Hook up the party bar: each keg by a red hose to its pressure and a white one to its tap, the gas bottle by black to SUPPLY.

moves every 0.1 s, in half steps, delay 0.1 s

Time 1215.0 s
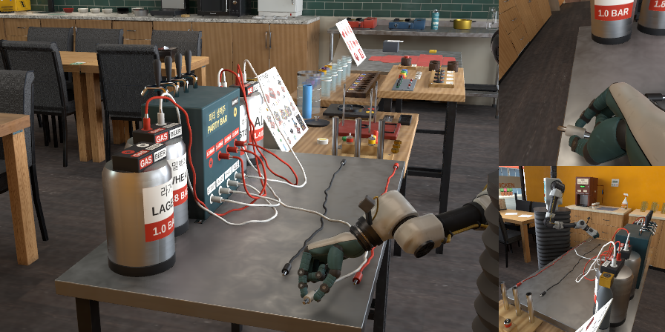C517 R525649522465575445415499553004t515533624i516559625m507544564r490541558l478541552e639611562

R484450494508478516500r500501499
R474442491514466524500r500501499
R462438490518460531500
R452438489520460533500
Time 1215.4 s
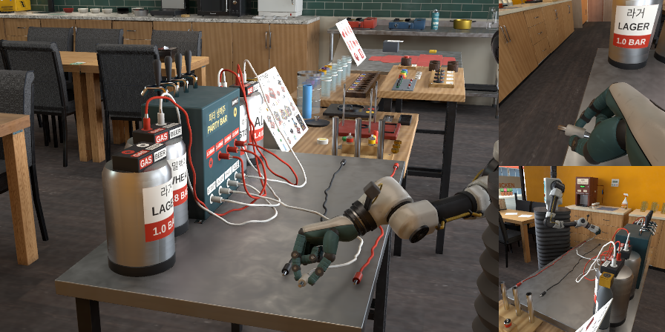C517 R520637521465575444407481532004t515533624i516559625m507545563r490542557l478542551e633608571

R440438490522464536500
R431436491523466538500
R422434495524470539500
R415434502527476540500t501510497i501491497r499501499
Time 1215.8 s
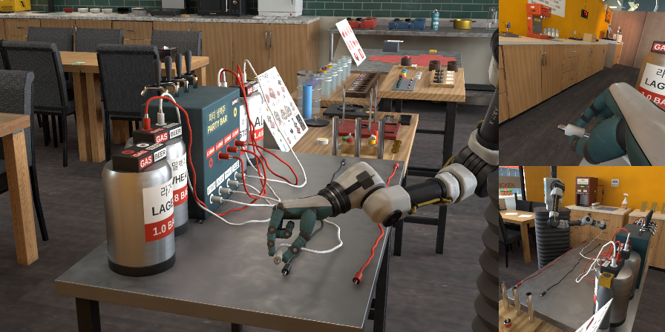C517 R505624520459574447412453503004t516533624i516559625m507545563r490542557l478542551e618605579

R407432509532482541500t502512496i502489496
R407430516537488540500t502514496i502487496
R410428524540492538500t501516495i502485495
R415426531542498534500t501518494i503484494
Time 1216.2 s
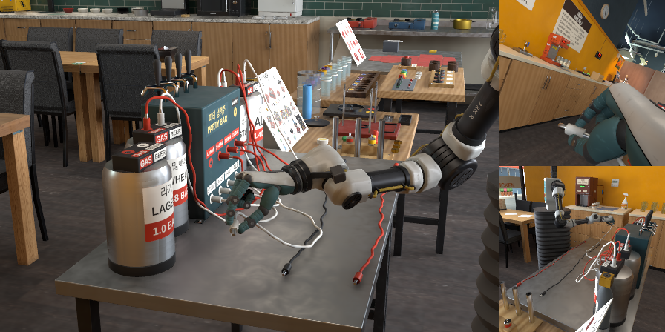C517 R485609524442572461430432478004t517533624i516558625m507545563r489543556l478542551e602601581

R419426538546502532500t500519493i503482493
R424428544548506528500t500517494i503483494
R427428549549512523500t500519493i503482493
R429426555551516519500t500516494i503484494
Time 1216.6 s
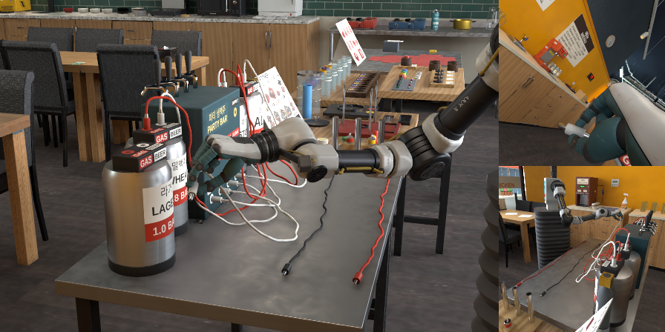C517 R467594535427567488443430456003t517533624i516558625m507545563r489543556l478542551e588596580

R430428561551518511500t500518494i503482493
R433432569551520507500t500519493
R439440577550522500500
R443452584550524493500
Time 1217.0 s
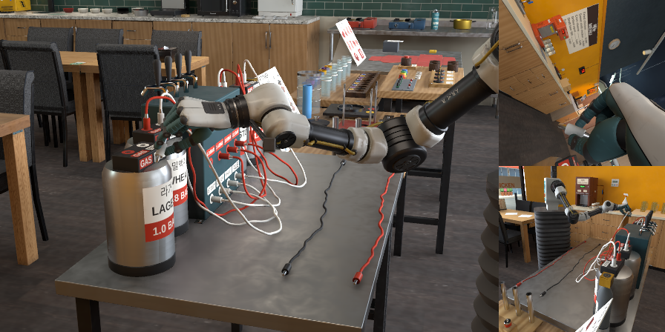C517 R452580552425562523439447441003t517534624i516558625m507545563r489543556l478542551e574590575

R450466587549522486500
R455478591548520482500
R464492587544516475500
R474502576535514474500
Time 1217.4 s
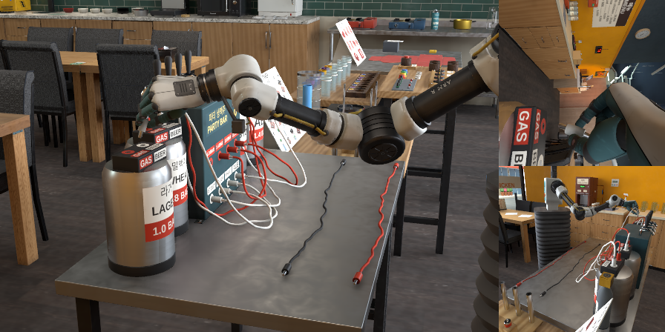C517 R442576572438558554425477438003t517534624i516558625m507545563r489543556l478542551e562582568

R485506556527508479500
R495504535519504485500
R501500516509502492500t499516495i503484494
Rt498510497i502490497m500500499
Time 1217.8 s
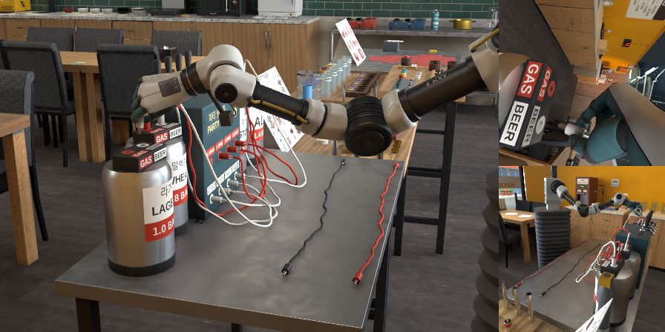C517 R439577581448556564421496439003t517534624i516558625m507545563r489543556l478542551e557578564

Rt498508497i502492497
hold
Ri501491497
Rt499509498
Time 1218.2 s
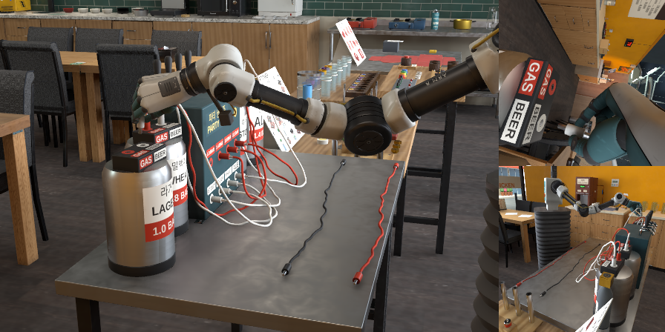C517 R439577581448556564421495439004t516533624i516559625m507545562r489543556l478542551e557578564

R504496499
R506494501
hold
hold
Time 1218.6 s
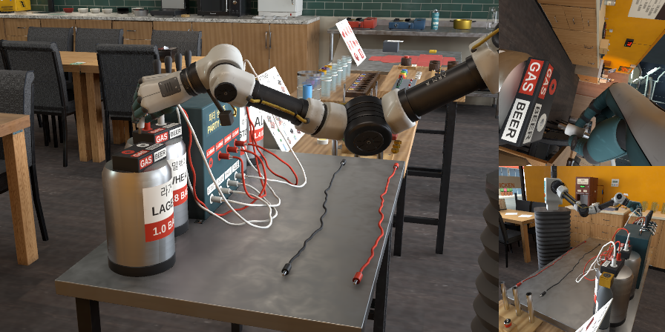C517 R440577582448556564421495439004t516533624i516559625m507545562r489543556l478542551e557578565

hold
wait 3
R503506498507502488500
R503514493510502479500
R502516492508500483500t499510497m500500501
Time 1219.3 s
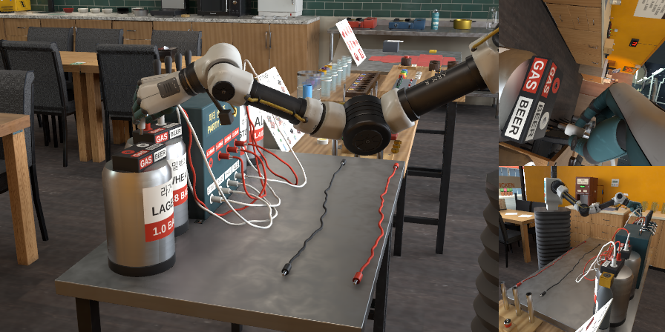C517 R440579581453558566420504440004t516533624i516559625m507545562r489543556l478542551e555576561

R502514496503498491500t498509497
R504512499502500496500
R506508501t499509497
R504508499
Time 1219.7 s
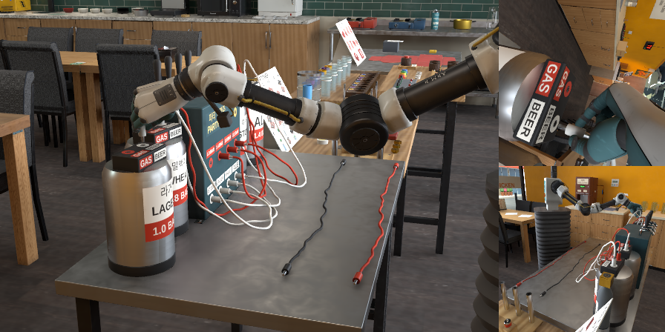C517 R440583581455559567421509440004t516533624i516559625m507545563r489543556l478542551e554576560

R503506498
R503504498
R503502498
hold
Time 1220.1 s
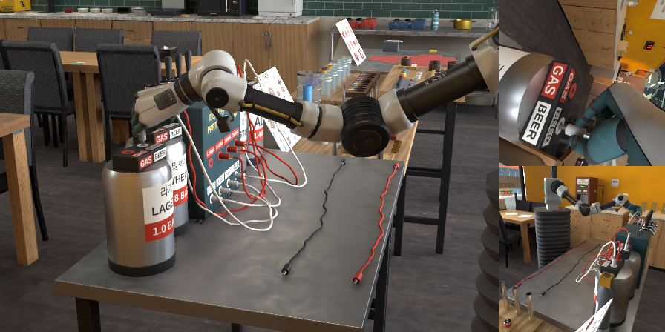C517 R440585581455558568421508440004t516533624i516559625m507545563r489543556l478542551e555577559

hold
R503498501
hold
Rt500510497i502490497
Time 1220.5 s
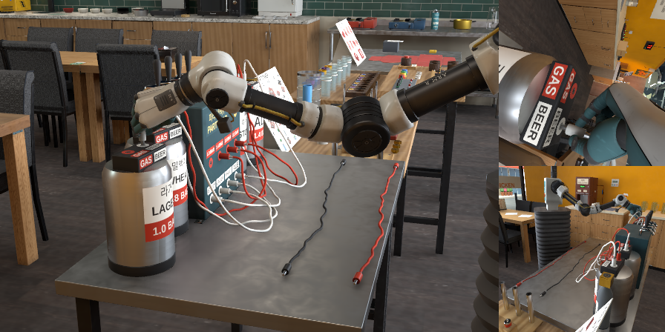C517 R440585581455558568421508440004t516533624i516559625m507545563r489543556l478542551e555577559

Rt500512496i502488496
Rt500513496i502486495
Rt500515495i502484494
Rt500517494i503482493
Rt501519494i504481493
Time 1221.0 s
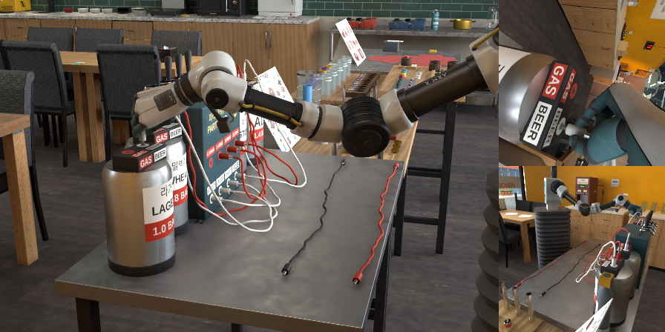C517 R440585581455558568421508440003t516534624i516559625m507545563r489543556l478542551e555577559

R503498501
hold
R504500502500500500500t501517494i501480492
R505502504498500501500
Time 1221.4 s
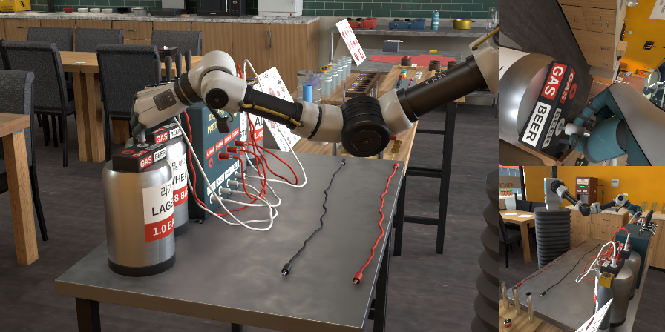C517 R439585581455558567421508440002t516535624i519560626m507545563r489543556l478542551e555577559

hold
R506504501498500501500
R506506501498500501500
R506510501499500503500
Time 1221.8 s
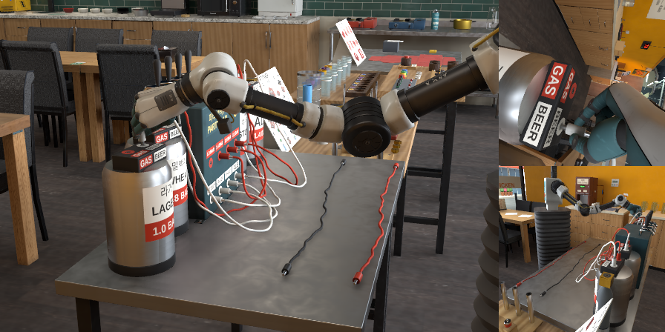C517 R440585581453559566421505439002t516535624i518560626m507545563r489543556l478542551e555578561

R506514501498500504500
R507516503495500503500
R508514504495500503500t503516494
R507516503
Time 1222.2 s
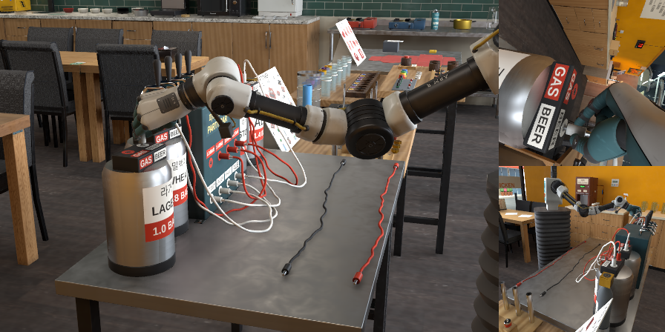C517 R440586581451558565421500439002t514535624i518560626m507545563r489543556l478542551e558580563

hold
R503506501503500493500t505516494
R501496497505500489500
R501494497506502491500
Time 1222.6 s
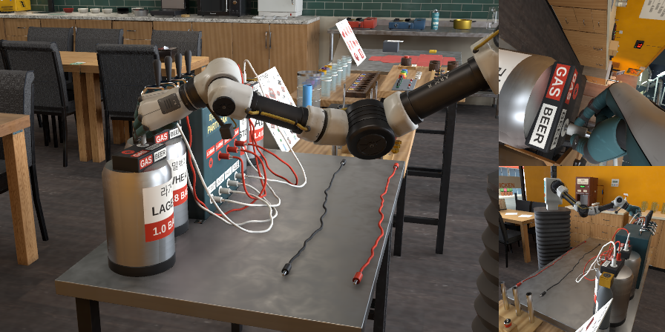C517 R440586581452559565421503439003t515534624i518559626m507545563r489543556l478542551e556579562

hold
R503496498502500499500
Rt504518493
Rt504516494i501482493
Rt502507498i500492497
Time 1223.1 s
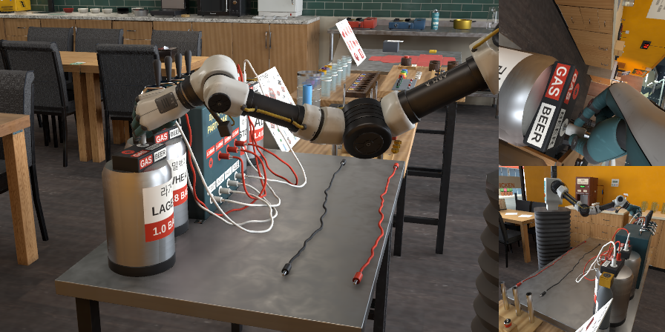C517 R440586581454559567421506440003t517534624i518559626m507545563r489543556l478542551e556578561

R504496499t499500500i500501500
Rt500498500i501503500
Rt500497500i501504500
Rt500497500
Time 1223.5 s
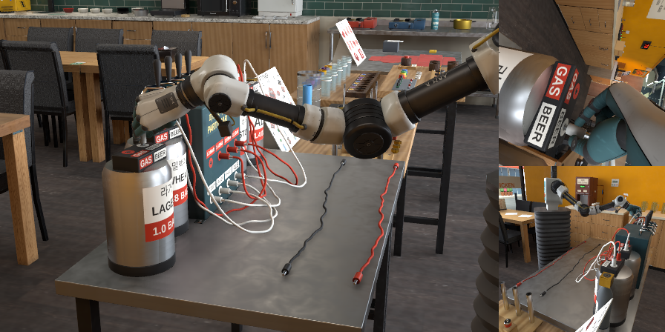C517 R440586581454559567421506440007t516532624i518561626m507545563r489543556l478542551e556578561

hold
R503486501493500504500t499500500i499501500m500499504r500499502l500499501
R503474501484500508500i498501500m500498507r500500504l501498505
R502468503481500511500m499498508r500499504l500499503
